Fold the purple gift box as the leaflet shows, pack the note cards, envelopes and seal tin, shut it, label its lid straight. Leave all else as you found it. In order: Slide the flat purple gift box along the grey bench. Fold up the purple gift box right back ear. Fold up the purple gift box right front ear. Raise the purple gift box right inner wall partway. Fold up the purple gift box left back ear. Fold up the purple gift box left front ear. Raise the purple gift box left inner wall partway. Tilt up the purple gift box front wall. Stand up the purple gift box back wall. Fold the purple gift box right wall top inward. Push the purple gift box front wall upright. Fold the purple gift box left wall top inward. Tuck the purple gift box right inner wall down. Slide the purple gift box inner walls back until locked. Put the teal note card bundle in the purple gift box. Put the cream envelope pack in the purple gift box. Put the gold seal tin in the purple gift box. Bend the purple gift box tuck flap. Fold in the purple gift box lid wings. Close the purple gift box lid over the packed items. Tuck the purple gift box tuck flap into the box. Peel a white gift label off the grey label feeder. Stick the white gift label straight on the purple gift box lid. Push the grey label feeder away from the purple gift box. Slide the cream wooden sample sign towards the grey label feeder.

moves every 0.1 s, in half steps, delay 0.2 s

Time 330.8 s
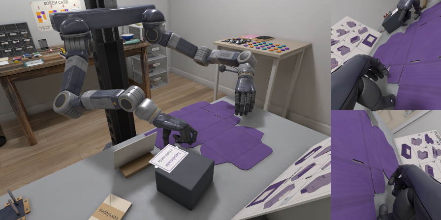C530 R506617390523592469597476502027t514518607i516577607m506544574r490540566l479539560e399594431 L568612440491596472535529589046t513481624i521420625m504419626r488419622l472418610e549583544

R473508535515482505500t504496500 L479514524511510500500t505515500
R484508524516486507500t504496500 L488510513506508500500t506514500e504492500
R494502511514490507500t504496500 L491494506507512497500t507514500
R500494504512490508500t504496500 L489478500511518495500
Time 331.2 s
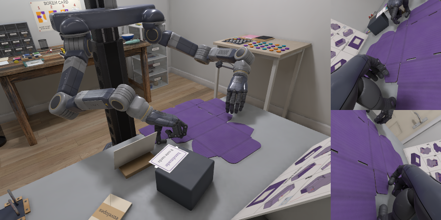C530 R501617398524595480597478512028t515518607i516577607m506544574r490540566l479539560e396595432 L563612445491598480542522588051t512485624i521420625m504419626r488419622l472418610e550582545

R503478503513484512500 L462468496511520495500t502502500
R509460501517478515500t500499500 L429470496510516494500t498492500
R524448501516474517500t498501499 L409480500510514492500t497490500
R536446503512472519500t497502499 L403486501509512494500t497492500e501492493
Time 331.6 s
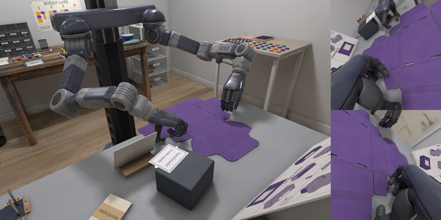C530 R501613399516599495596486523031t519514607i516577607m506544574r490540566l479539560e403586427 L555608444494599490555512583060t518495625i521420625m504419626r488419622l472418610e552576541

R530462505507480512500 L400492499509512494500e501490487
R515482505 L404494498507512495500e499492481
R501494502500498500500 L419510498505510496500
L442530500505508496500
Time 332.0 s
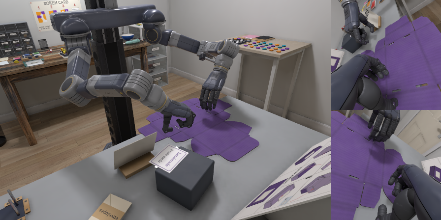C530 R507606399507600502593493535029t516516607i516577607m506544574r490540566l479539560e415575424 L537606444498600496562504578053t515488625i521420625m504419626r488419622l472417610e552574540

R498500501 L470542501
L492540501
L501534502
L501528502
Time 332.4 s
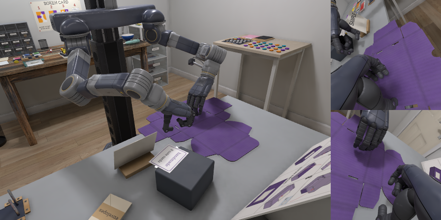C530 R507605399507600502593493536029t516517607i516577607m506544574r490540566l479539560e416574424 L527613444500600499566501575053t515487625i521420625m504419626r488419622l472418610e550578538

L501536502t499499500
L502540504
hold
Lt499497501i500499501
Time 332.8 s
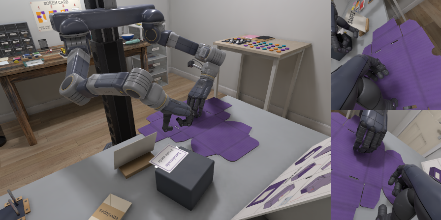C530 R507605400507600502593493536029t516517607i516577607m506544574r490540566l479539560e416574424 L527614444501600499565501576053t515489624i521421625m504420625r488419622l472418610e550578537

hold
Lt499496501
Li500498501
Lt499495501
R503500497 Lm500498500
R505502496 L502542504
Lt499495500i500498500m500499500
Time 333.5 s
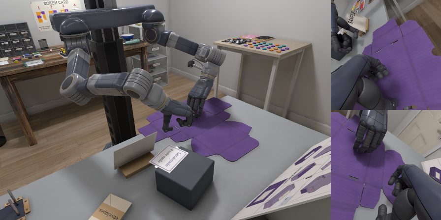C530 R507605400507600502593493536029t516517607i516577607m506544574r490540566l479539560e417574424 L527613444500600499565501576053t515488624i521421626m504420625r488419622l472418610e550578537

Lm500501500
Lt499494500i501497500
Lt499493500i501497500
R499514498 Li501496500
R493538499501502502500e488514503
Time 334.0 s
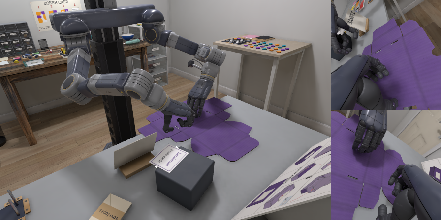C530 R507605399507600502593493536029t516517607i516577607m506544574r490540566l479539560e417574424 L526613444500600499565500576054t515489624i521421625m504419625r488419622l472418610e550578537

R491556499e481522506 Lt499492500m500502500
R492554501
R496542502
R503526503 Lt499491500i500496501
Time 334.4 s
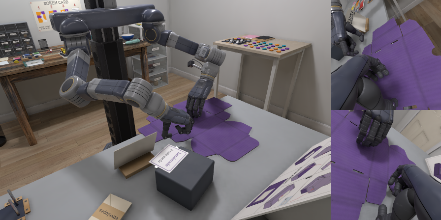C530 R505615399506600502593493535029t516517607i516577607m506544574r490540566l479539560e415578425 L527613444501600499565500576054t515488624i521421625m504418625r488419622l472418610e550578537

R508516503 Lm499503501
R510506504
R510506504 Lt499490500i500495501
R511506506 Lt499490500m500503500
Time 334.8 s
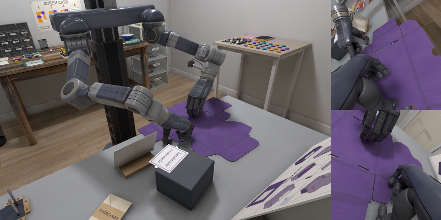C530 R506618400507600502593493535029t516517607i516577607m506544574r490540566l479539560e415580426 L526613444500600499565501576054t515488624i521421625m504419625r488419622l472418610e550578537

R511504506
R510500504t501500500 Lt499490500i501495500
R510494504
R509486505 Lt499489500
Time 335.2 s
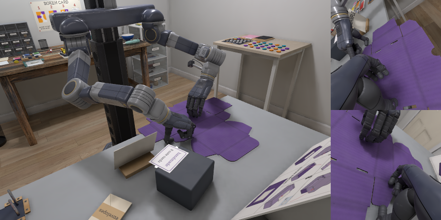C530 R507618401506600502594494535030t515516607i516577607m506544574r490540566l479539560e416580426 L527613444500600499565501576053t515488624i521420626m504421625r488419622l472418610e550578537

R512476508 Li501495500
R515466511t501502499
R524460516t501503499 Lm500500501
R531460522t501504498 Lt499488500i501494501
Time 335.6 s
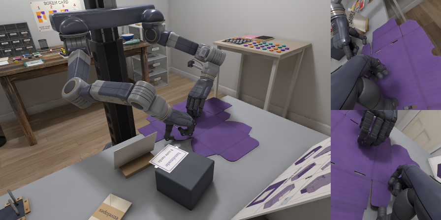C530 R508614402506600502594493535031t515514608i516577607m506544574r490540566l479539560e417578425 L527613444501600499565500576053t515488625i521420625m504421625r488419622l472418610e550578537

R540468529t501504498
R548482532t501504498 Lt499488499m500499500
R548500534t501503499
R548520532e528500510 L501542502
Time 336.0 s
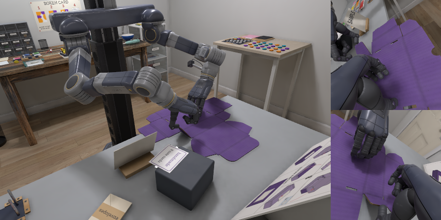C530 R515605406506600502593493535028t516518606i516577607m506544574r490540566l479539560e422573425 L527613444501600499565500576052t515487625i521419626m504420626r488419622l472418610e550578537

R543534526502502499500t501499500e522506511
R534530521t501499500 Li500497500
R524532516t500498500 Li500498500
R511538506t500498501 Lt498491500
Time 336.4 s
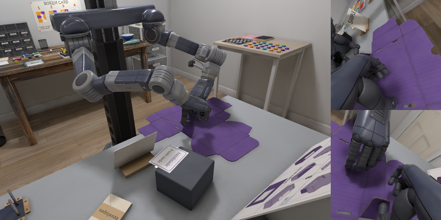C530 R523609412506600502594493534027t517519606i516577607m506544574r490540566l479539560e427574427 L527613444500600499565501576052t516485624i522418626m504420625r488419622l472418610e550578537

R504536498t500498501 Li500499500
R501526497t499498501 Lm500499500
R496502495 Li500499500
R488466492 Li500499500
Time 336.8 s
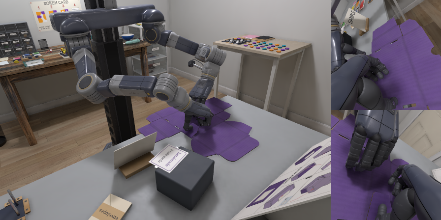C530 R525616414507600502594493534028t517517607i516577607m506544574r490540566l479539560e429577429 L527613444500600499565500576052t515486624i521418625m504420625r488419622l472418610e550578537

R476438488 Lt497491499
R460430486 Lm500499501
R443442493501500497500e445492477 Li500500501
R428464508503500492500e422518482 Lm500498501
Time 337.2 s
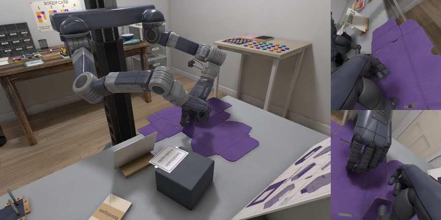C530 R521607412507600502594493534029t516516607i516577607m506544574r490540566l479539560e426575427 L527613444501600500565500576052t515487624i521418625m504420625r488419622l472418610e550578537

R418490527505502487500e403550496 Lt497490500
R410508545508504484500e392576516
R409520557509504479500e390588536
R409522558508504477500 Li499500500
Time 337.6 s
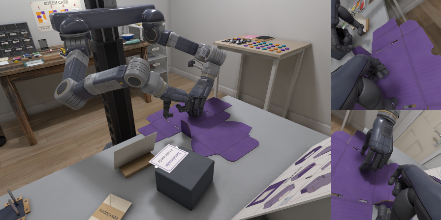C530 R505600416515599504593485533029t516516607i516577607m506544574r490540566l479539560e410579424 L527613444500600499565501576052t515487624i521419626m504420625r488419622l472418610e550578537

R415530556509502479500
R427542549510502481500
R447554539508502484500 Lm501498501
R471566525505500487500e470560581
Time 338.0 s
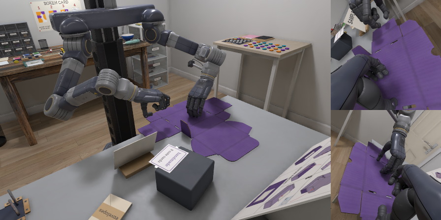C530 R485607430533594509590466528029t516516607i516577607m506544574r490540566l479539560e384604441 L527613444500600499565501576053t515487624i520419625m504420625r488419622l472418610e550578537

R493564516503498492500 Li501500500m501497501
R511548511
R522526513
R528500517 Li500501500
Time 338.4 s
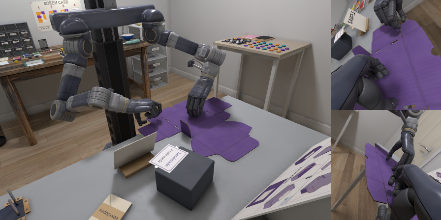C530 R481618435540591512587459527029t516516607i516577607m506544574r490540566l479539560e380613454 L527613444500600499565501576053t515487624i521419625m504420625r488419622l472418610e550578537

R528476517499500507500
R525458514494500517500 Lt498489500
R528452517493500526500 Lm499497501
R539460523492500529500t500501499
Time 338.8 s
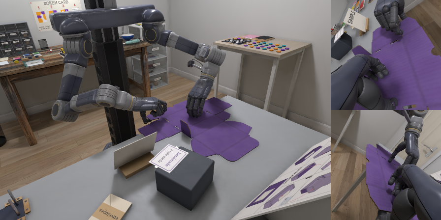C530 R486616438536593511588463528030t516516607i516577607m506544574r490540566l479539560e383612452 L527613444501600499565500576053t515487624i521419625m505420625r488419622l472418610e550578537

R548474528491502530500
R554492532492502527500e570438444 Li501501501
R550512532494500522500t500501499
R538528524496500512500
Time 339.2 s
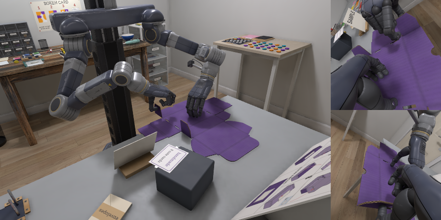C530 R495608445512599504595487529029t516516607i516577607m506544574r490540566l479539560e397596432 L527613444501600499565500576053t515487625i521419625m504420625r488419622l472418610e550578537

R523536514
R510538504 Li501502500
R501526497
R498504494t500499500
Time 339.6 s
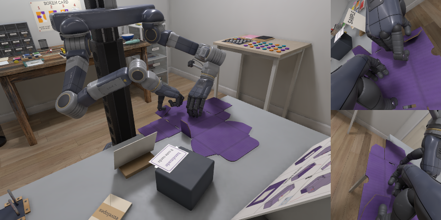C530 R501615449507600502595493530028t516518606i516577607m506544574r490540566l479539560e403595432 L527613444500600499565501576053t515487625i521419626m504419626r488419622l472418610e550578537

R492476490 Lt498489499m500498500
R485450484501500497500
R476434477503500492500t500499500
R464428469505500485500e462488492 Lm499499500
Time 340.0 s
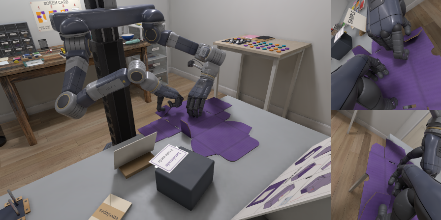C530 R499610447508600502595492529028t516517607i516577607m506544574r490540566l479539560e402594431 L527613444501600499565500576053t515487625i521419626m504419625r488419622l472418610e550578537

R464444469505500485500 Lt498489499
R480474482503500492500 Li500503500
hold
R503502497 Lm500500501
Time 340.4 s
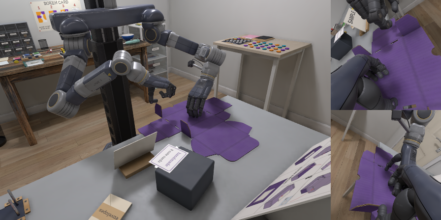C530 R492598442517598505594482529029t516517607i516577607m506544574r490540566l479539560e395593431 L527613444500600499565501576053t515487624i521420625m503419625r488419622l472418610e550578537

hold
R498502494
R474512467503500492500 Lt498488499m501501500
R446522436504502483500
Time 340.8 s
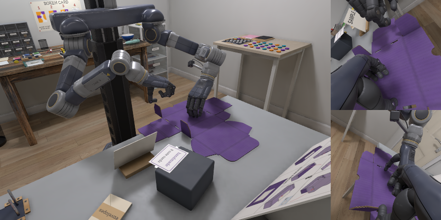C530 R492598442517598505594483529029t516517607i516577607m506544574r490540566l479539560e395593431 L527613444500600499565501576053t515487624i521420625m503419625r488419622l472418610e550578537

R433526419507504480500
R432526418507504480500e443538547
R442534426506502483500
R455542436505502485500
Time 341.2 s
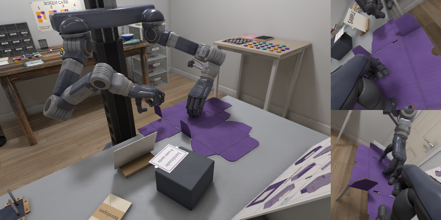C530 R479603426531595509591468526029t516517607i516577607m506544574r490540566l479539560e382602440 L527613444500600499565501576053t515488624i521420625m504419625r488419622l472418610e550578537

R473556455503502490500 Lt499487500i500502500m500501501
R491566471502500495500
R507560491501500497500
R517544504 Lt499486499
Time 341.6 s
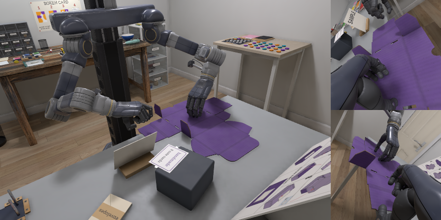C530 R473612417539592510588460524029t516517607i516577607m506544574r490540566l479539560e379607447 L527613444500600499565501576053t515488624i521420625m504419625r488419622l472418610e550578537

R526524515
R534504521e507498495
R535474512498500505500
R531446496497500510500
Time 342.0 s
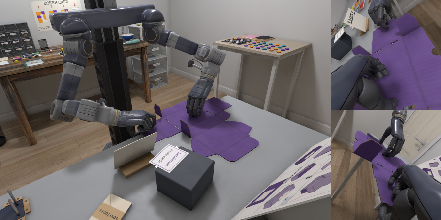C530 R476620419540591511588459524029t516517607i516577607m506544574r490540566l479539560e381611451 L527613444501600499565500576053t515488625i521420625m504419625r488419622l472418610e550578537

R534436488497500514500 Lt500486499
R540438488495500515500 Lm501502500
R548440496495500515500
R552442505498500512500 Lt500485499
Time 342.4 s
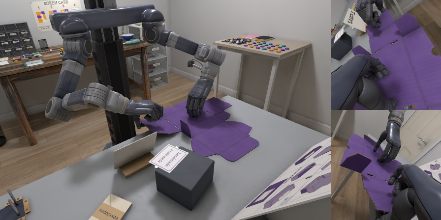C530 R483609418532594509591467525029t516516607i516577607m506544574r490540566l479539560e384604441 L527613444501600499565500576053t515488624i521420625m504419625r488419622l472418610e550578537

R554450517499500507500
R553458528e536462472
R550464532
R544466529t499501500 Lm500501500
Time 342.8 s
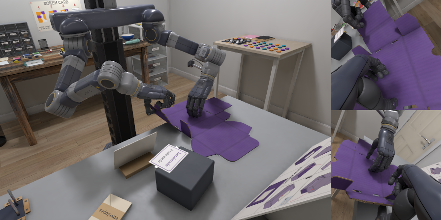C530 R495596421525597507593474526029t516516607i516577607m506544574r490540566l479539560e395590429 L527613444501600499565500576053t515487625i521420625m505420625r488419622l472418610e550578537

R526456515
R505446502 Lt500487499i500499500m499499500r500497500l500497500
R496458495501500502500 Lt500488499m499498500
R498478494500498504500 Li500499500r500498500
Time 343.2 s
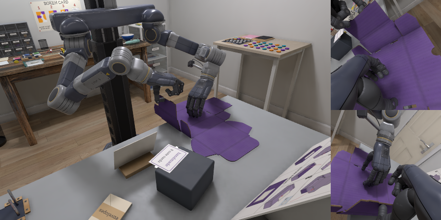C530 R501586425525597506593474526029t515517607i516577607m506544574r490540566l479539560e401584425 L527613444501600499565500576053t515487624i521419625m504419625r488419622l472417610e550578537

R500490496498498505500t501499500 L501534502t500489499
R499492498498498505500 L501524502i500499501m500498501
R499492498500498506500 L501502502t500491500
R499490498500498506500 L499478503i500499501e505488502
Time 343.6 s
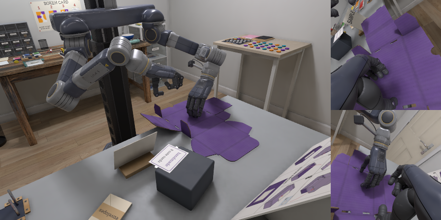C530 R500582425522597506594478527029t516516607i516577607m506544574r490540566l479539560e402580423 L527613444500600500565500576053t515486624i521418625m504418625r488417622l472414610e550578537

R496488502498498505500 L498466501t500501500i500499500e507480501
R495486504497498503500 L497466503t500509501
R495492504499498503500 L497480503t500510500
L499492503t500508500
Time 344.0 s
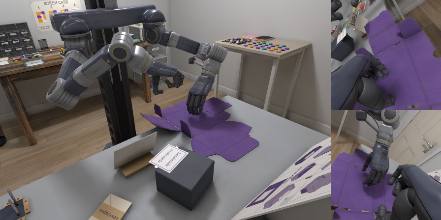C530 R500580424518598505594482529029t516516607i516577607m506544574r490540566l479539560e404576422 L527608444500600499566501575049t515481624i521417626m504417626r488417622l472414610e551575537

hold
hold
Lt500501500
R499500503
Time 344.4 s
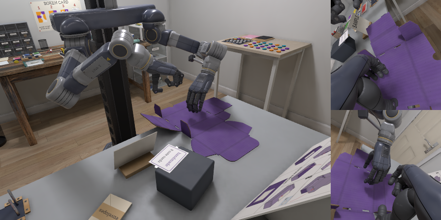C530 R500579424517598506594482529029t516516607i516577607m506544574r490540566l479539560e404576422 L527607444500600499566501576057t515488624i521417626m504417626r488417622l472414610e551575537

R498500505
L500502500
hold
hold
L499500503
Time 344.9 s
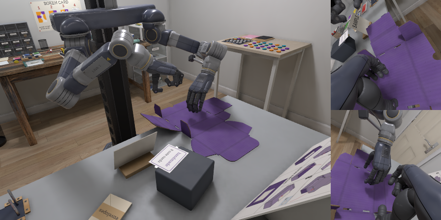C530 R500579425517598505594482529029t516516607i516577607m506544574r490540566l479539560e404576422 L527607444500600499566501576057t515489624i521417626m504417626r488417622l472414610e551575537

hold
Rt500500501i500501502
Rt501497507i500506509m500500509
Rt503488514i502517516m499511531
Rt499478515i503524514m499540547
Rt496477510i505517508m500553541
Rt498483502i504509501m501550520
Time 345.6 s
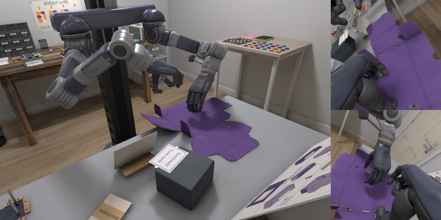C530 R500580425517598505594482529037t517512614i516585617m506544586r490540566l479539560e404576422 L527608444500600499566501575057t515489624i521417626m504417626r488417622l472414610e551575537

Rt499493500i505504500m501527503
Rt500497499m501514499
hold
hold
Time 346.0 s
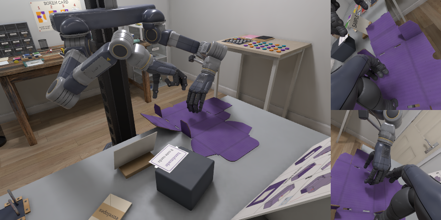C530 R500580425517598505594482529096t515489623i521604625m506600626r490540566l479539560e404576422 L527608444500600499566501575057t515489624i521417626m504417626r488417622l472414610e551575537

Lt500503500i499497500m500505498r500501500
Lt500510501i498489501m500519489r500516495l501506500
Lt500517500i496482499m501533472r501537477l505531493
Lt500519499i495484499m502533460r502540457l507546472
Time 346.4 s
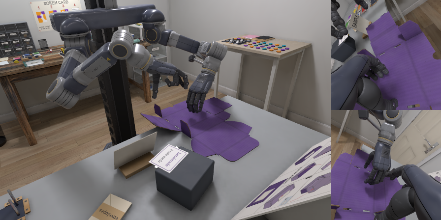C530 R500580425517598505594482529096t515487623i524604625m506606625r490540566l479539560e404576422 L527608444500600499566501575058t515490624i521416626m504420625r488417622l472415610e551575537

Lt500514498i496488497m502520461r503526455l505537457
Lr502508470l503516460
Lm500501490l501502479
Li500499500m500500497r500500497
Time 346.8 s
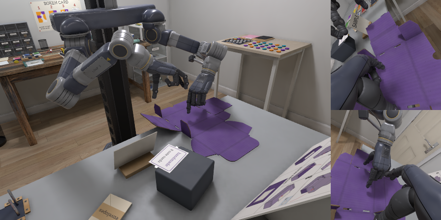C530 R500580425517598505594482529096t515487623i524604625m506606625r490540566l479539560e404576422 L527608444500600499566501576070t515511623i515396624m506456580r490460576l479462576e551575537

Li500502501r500500496l500499496
L505486502498500501500t500491501i500516501l500499496
Rt500504501i500499500m500499500 L519464503497498503500t500489501i500514501
R506504509499498503500t500512502i500491501m500491500 L528452504495496504500t500487501i500512498
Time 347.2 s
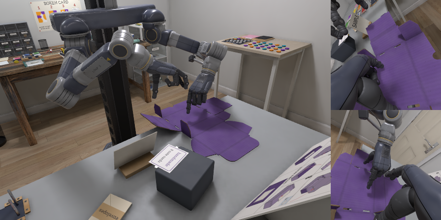C530 R500580425517598505594482529096t515487623i524604625m506606625r490540566l479539560e404576422 L527608444500600499566501575072t515512623i515394624m506456575r490460569l479462563e551575537

R516510519498496505500t500515501i500489500m500488500 L528450504495498504500t500490497i500512485
R525514524496496506500m500488500e525488498 L531460502495498504500t500489491i501513483
R527516524496494506500t501507500i500492499m500488500e525488498 L535470496t501487483
R521522520499494507500i500488500m500488500 L541482494t501490485
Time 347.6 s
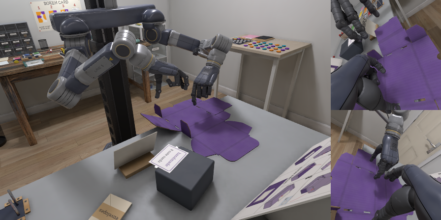C530 R502581427514599505594485531082t514498624i523594626m506597625r490540566l479539560e407575422 L533598445497600495564506576044t515496623i515418617m506456575r490460566l479461560e553571538

R518530518499496507500t500502498i500489500m500488500 L543492489t500495492e500480485
R515542516497496508500t500509500i500495500m500495500 L547500487t499499499i500502499
R510554513497496508500t500505500i500498500m500496500 L549504487t500495500i501506499m500500498r500499498l500500498
R506560510496498506500t500504500i500499500 L549506487498500501500t500499498i499500500m500500499r500499500l501500500
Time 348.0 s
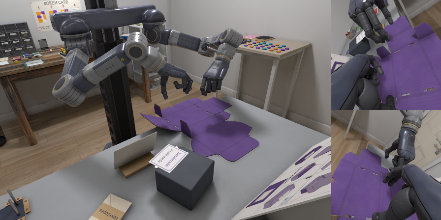C530 R507587431509600503593491535062t515505624i523582625m506583625r490540566l479539560e412575423 L543595443496600495564507577030t516485608i516422608m506456575r490460566l479461560e553568535

R506560509496498506500t500503500 L549506487l500500501
R506564509499498507500t500505500i500497500m500497500r500500499l500500499 L543510489i499497501m500500501r500500501l500500501
R503572507498498505500t501515498i500492499m500492498r500500497l501500498e500524511 L531514492t500501500
R502566504t500504500i500498500m500498500r500500499l501500500 L519518494
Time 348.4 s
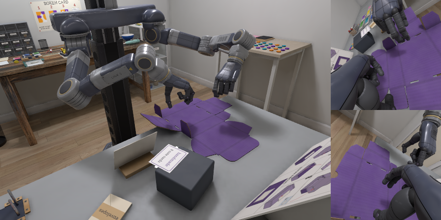C530 R509600433503600501593497537054t515511625i523581625m506580625r490540566l479539560e413580425 L554596439495600494564508577028t516483607i516423607m506456573r490459566l479461560e552566530

R498552501t500498500i500502500m500503500r500500501 L511520495
R498540501500500500500t499493501l500500501 L506522498
R498530501 L504524500
R496534502 L502522499
